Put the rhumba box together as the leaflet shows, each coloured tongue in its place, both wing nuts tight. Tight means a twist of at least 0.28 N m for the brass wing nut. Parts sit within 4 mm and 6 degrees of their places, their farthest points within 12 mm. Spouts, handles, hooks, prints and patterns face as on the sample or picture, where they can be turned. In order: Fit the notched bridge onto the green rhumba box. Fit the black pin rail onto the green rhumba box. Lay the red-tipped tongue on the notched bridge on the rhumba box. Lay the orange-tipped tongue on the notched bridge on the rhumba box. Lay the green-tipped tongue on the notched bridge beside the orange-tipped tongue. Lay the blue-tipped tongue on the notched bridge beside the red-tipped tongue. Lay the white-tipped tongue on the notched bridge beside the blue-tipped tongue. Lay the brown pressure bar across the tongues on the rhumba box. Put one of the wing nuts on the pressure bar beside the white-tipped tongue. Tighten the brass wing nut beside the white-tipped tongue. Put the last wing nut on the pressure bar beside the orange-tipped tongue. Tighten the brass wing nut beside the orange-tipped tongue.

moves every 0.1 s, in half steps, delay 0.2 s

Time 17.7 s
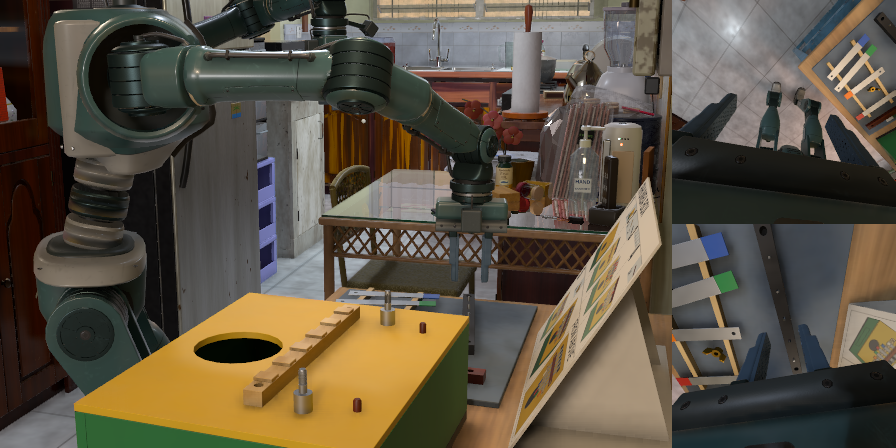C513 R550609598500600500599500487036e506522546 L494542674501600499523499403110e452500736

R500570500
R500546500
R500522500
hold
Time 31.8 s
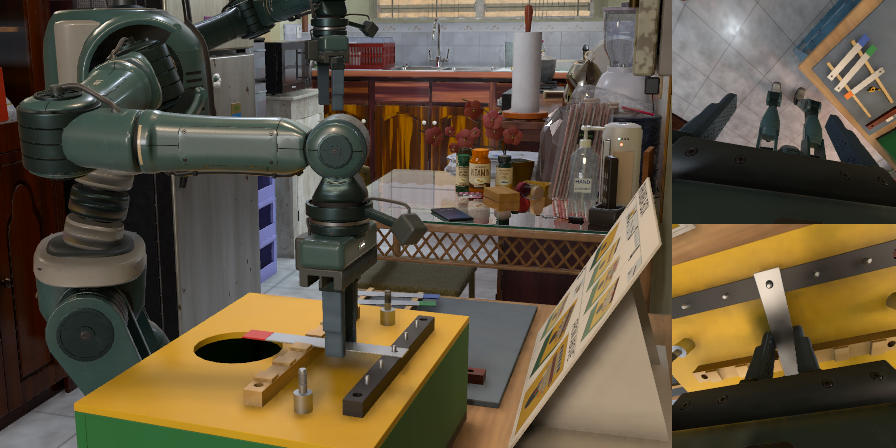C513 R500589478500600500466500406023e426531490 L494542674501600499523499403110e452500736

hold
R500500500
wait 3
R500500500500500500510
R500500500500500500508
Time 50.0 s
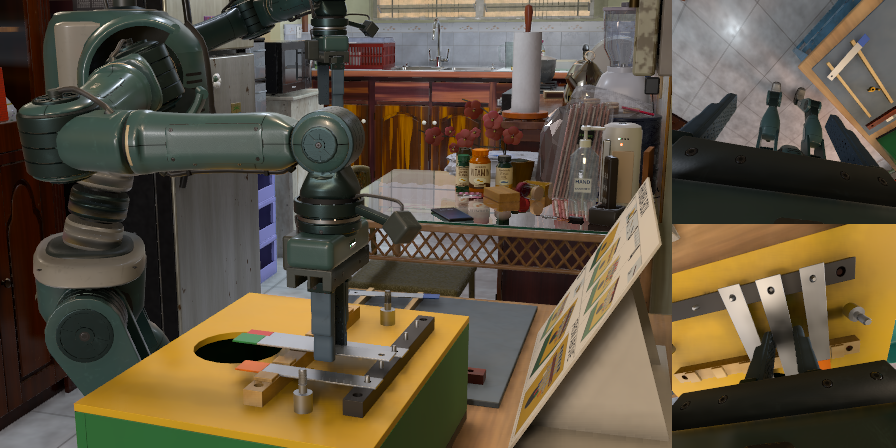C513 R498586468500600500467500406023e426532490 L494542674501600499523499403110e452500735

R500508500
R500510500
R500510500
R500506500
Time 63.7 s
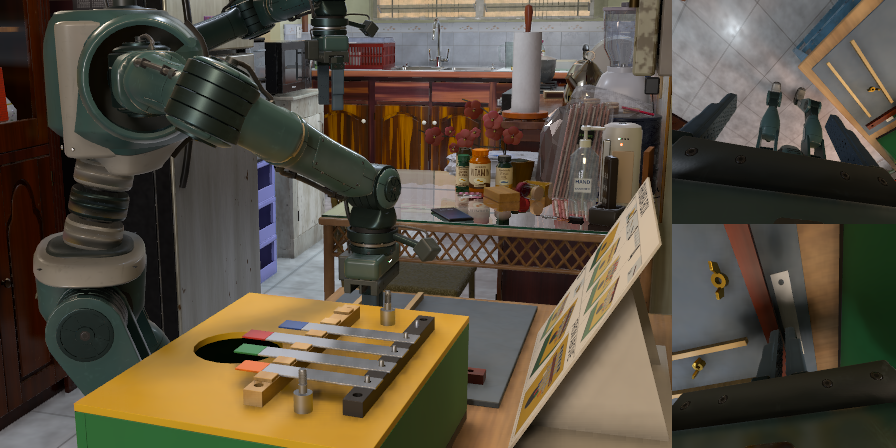C513 R510612548500600501469501405006e466524497 L494542674501600499523499403110e452500735

R500510496
R497534488
R497550486
R498550494
R498536500500498500529
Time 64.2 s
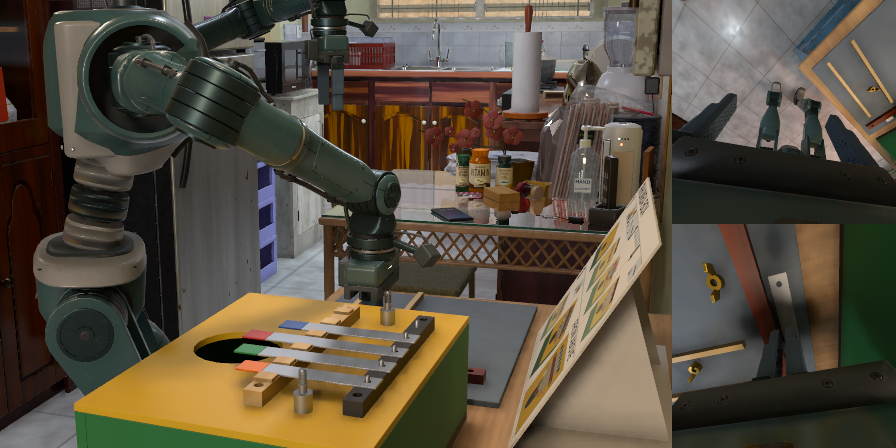C513 R510617546500600501469500405006e467525497 L494542674501600499523499403110e452500736

R500516500
R500502500500500500500
hold
hold
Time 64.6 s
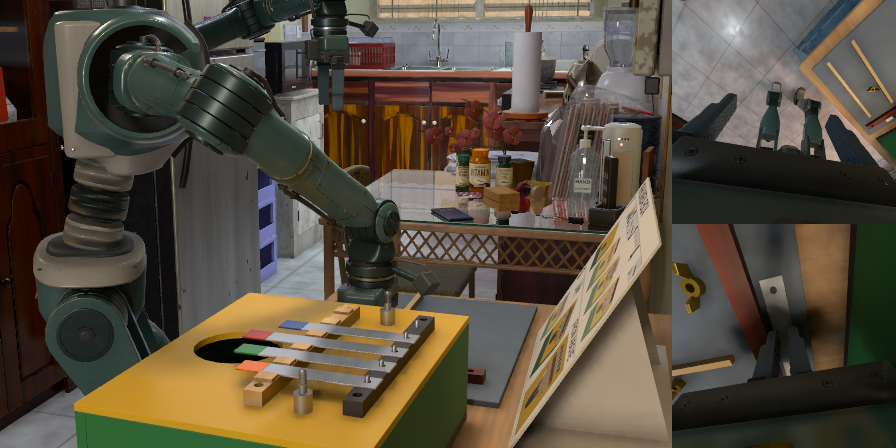C513 R510623546500600501470501405016e469526499 L494542674501600499523499403110e452500736

hold
R500504500
R500510500
R500510500500500500480
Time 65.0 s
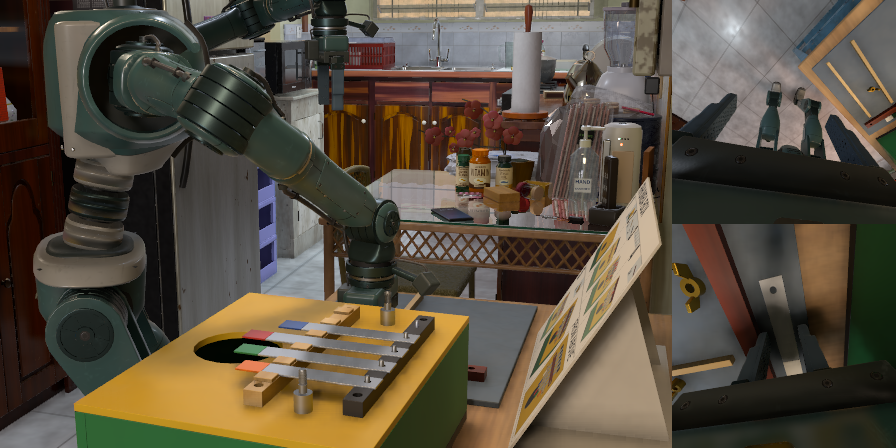C513 R509623546500600501470501405035e469526499 L494542674501600499523499403110e452500736

hold
hold
hold
hold
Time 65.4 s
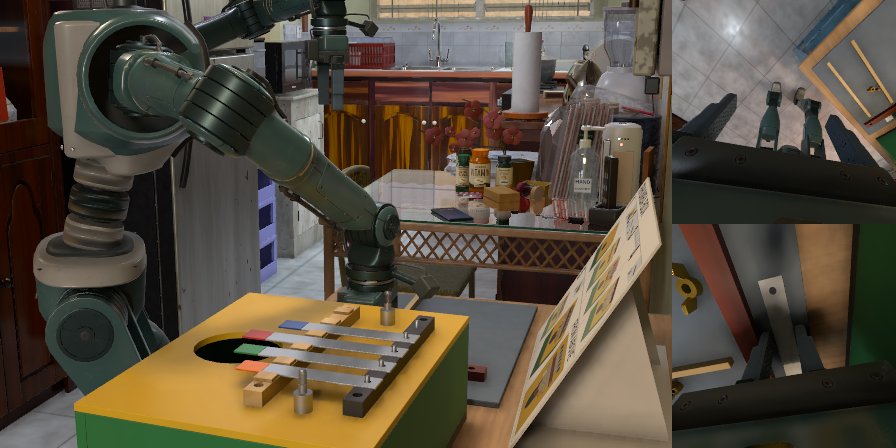C513 R509624546500600501470501405024e469527499 L494542674501600499523499403110e452500735

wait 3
R500484500
R500460500
R502428496
R501404492
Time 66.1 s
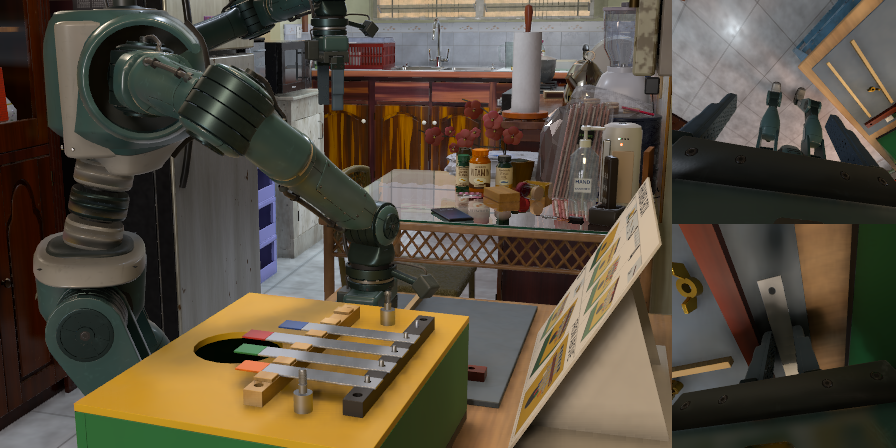C513 R509623546500600501470501405023e469526499 L494542674501600499523499403110e452500736

R499388484500502500500
R500382474
R500384456
R499392440498502502500
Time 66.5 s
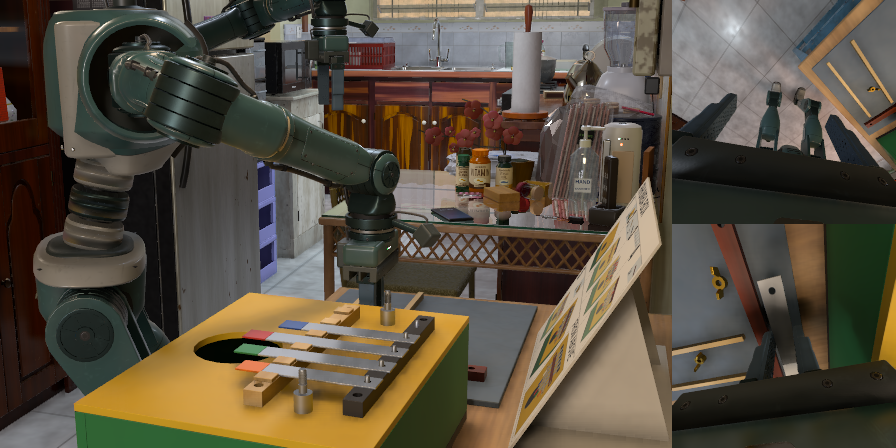C513 R510603544501600501469501405023e459524494 L494542674501600499523499403110e452500736

R499408418e445512488
R500428400500502500500e445518490
R501458386e447518492
R500488380500502500500e457514495
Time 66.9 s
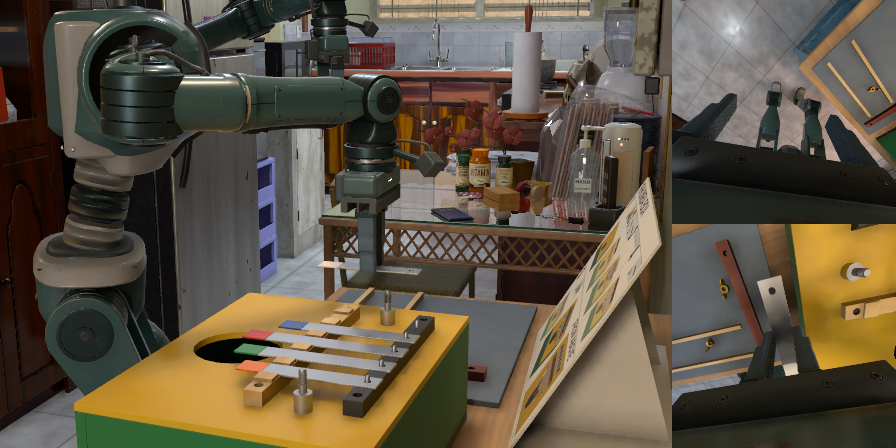C513 R509579530501600500468500405023e446524490 L494542674501600499523499403110e452500735

R499520392e466508497
R499542410498502500500e480506500
R500546444
R502540476
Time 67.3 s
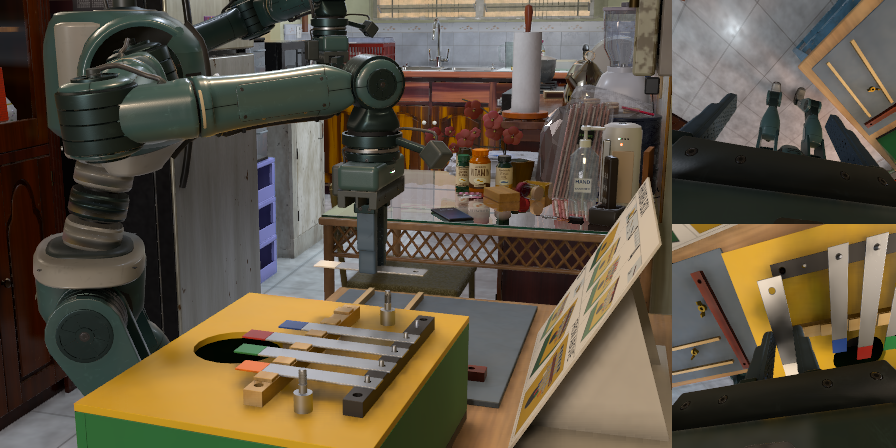C513 R509577503500600501467501406023e435528489 L494542674501600499523499403110e452500735

R501524492
hold
hold
hold
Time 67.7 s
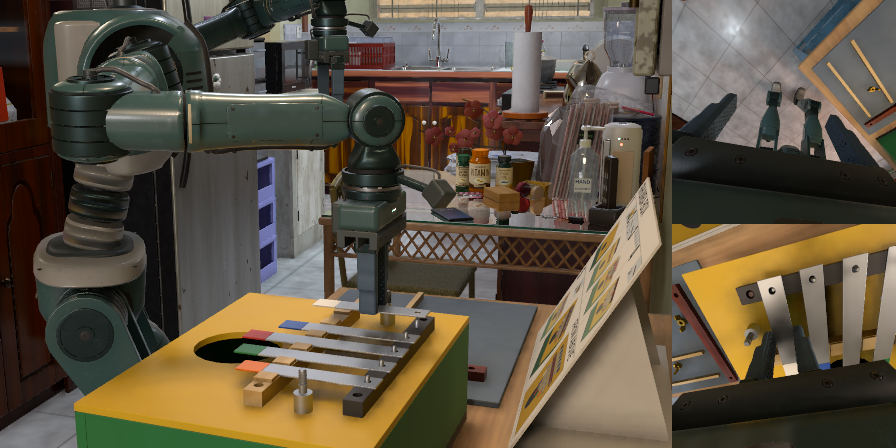C513 R509584498500600500467500406023e435528489 L494542674501600499523499403110e452500736

R500502500
R498506500
R498508500
R500508500
R500508500
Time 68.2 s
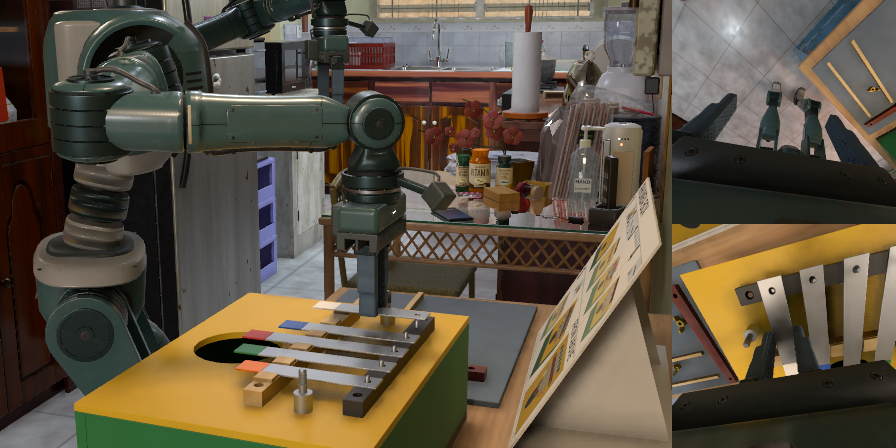C513 R509585498501600500467500406023e435528489 L494542674501600499523499403110e452500736

R500508500
R500508500
R500508500
R500506500
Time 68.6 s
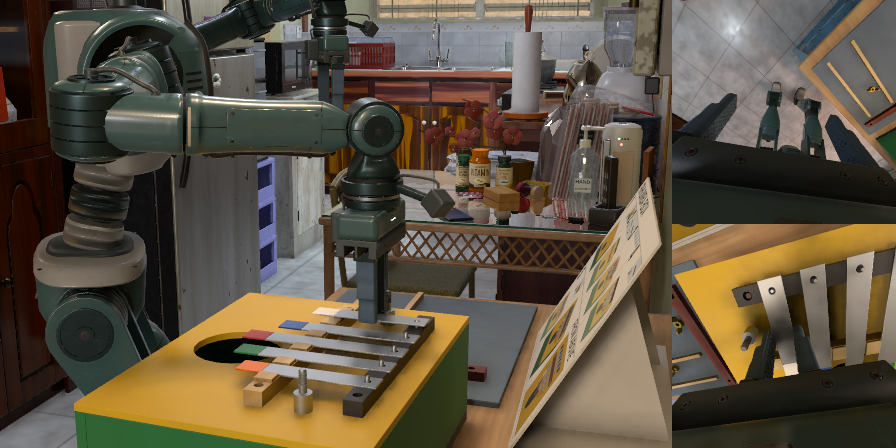C513 R509587498501600500467500406023e435527489 L494542674501600499523499403110e452500736

hold
R500502500
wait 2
R500502500500500500510
R500502500500500500508
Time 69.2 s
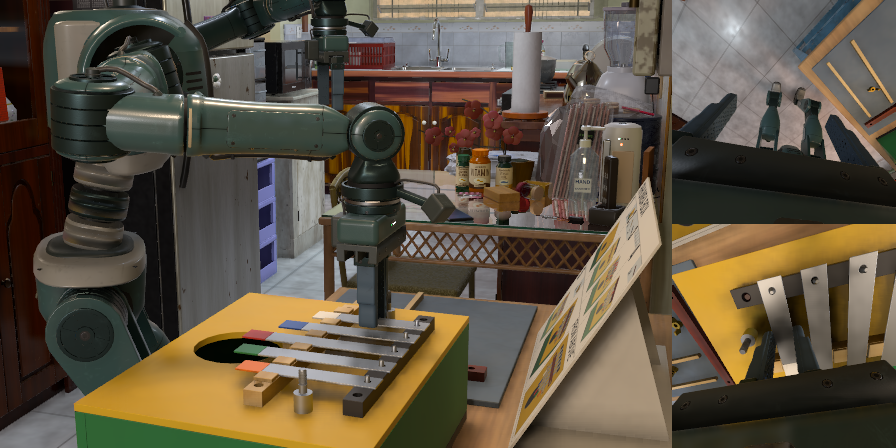C513 R509588498500600500467500406023e435527489 L494542674501600499523499403110e452500735

hold
hold
R500490502
R500472502
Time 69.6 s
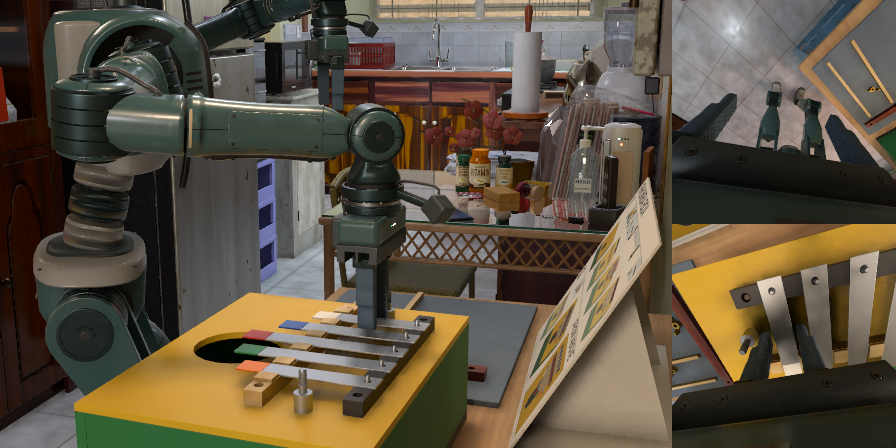C513 R509588498500600500467500406031e435527489 L494542674501600499523499403110e452500735

R501454516
R503444542
R506460574500498500509
R508490604e539498505
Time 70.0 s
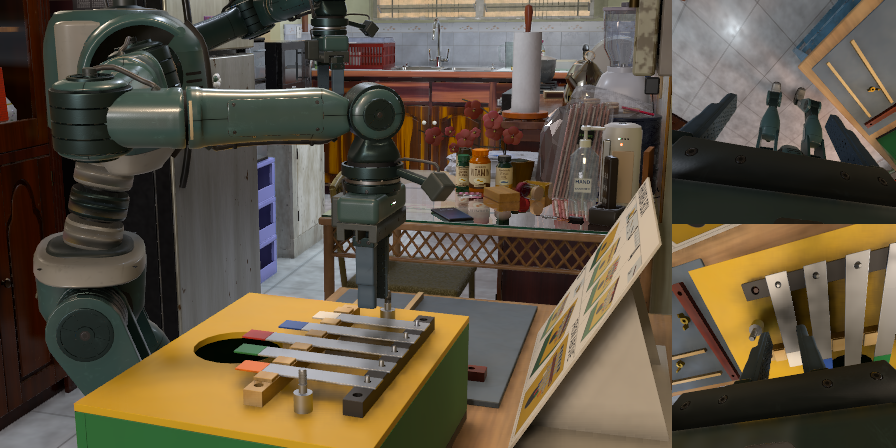C513 R509580501501600500467500406031e435527489 L494542674501600499523499403110e452500735

R508518620500498502500
R510536622
R507552616500498500500
R507562614
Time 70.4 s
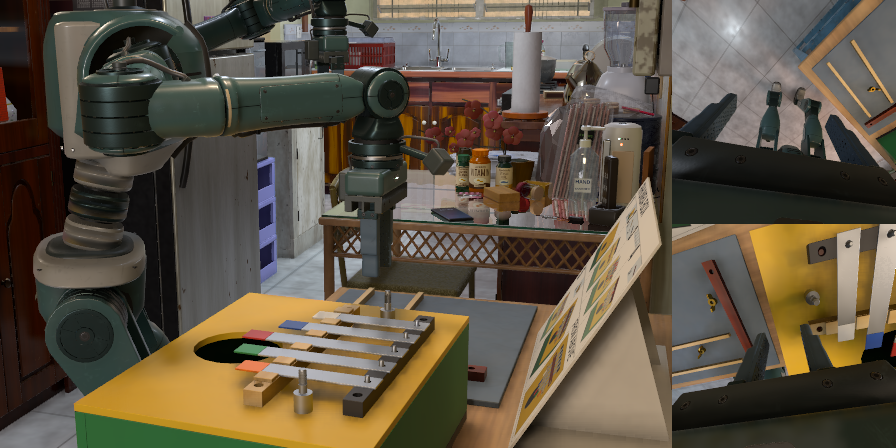C513 R511580524500600499468499405040e443526490 L494542674501600499523499403110e452500735

R506568604502498500500
R507572588
R505566564502498500500
R503552536
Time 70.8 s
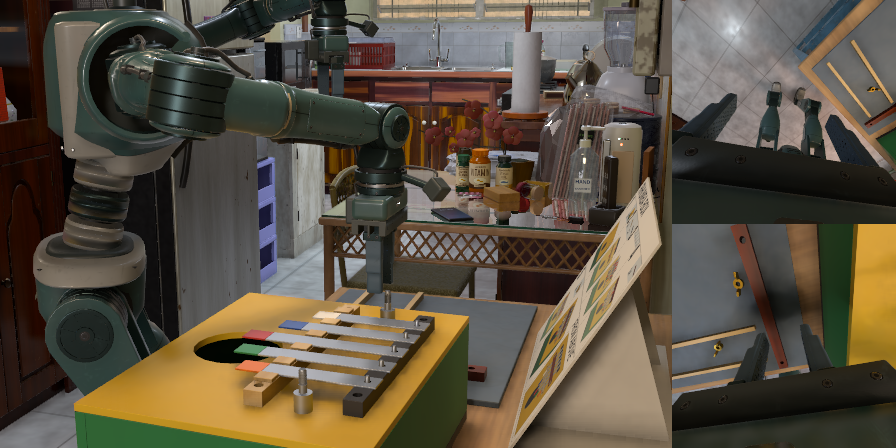C513 R513594548500600500469500405040e460522494 L494542674501600499523499403110e452500735

R501532516
R500512506
hold
hold
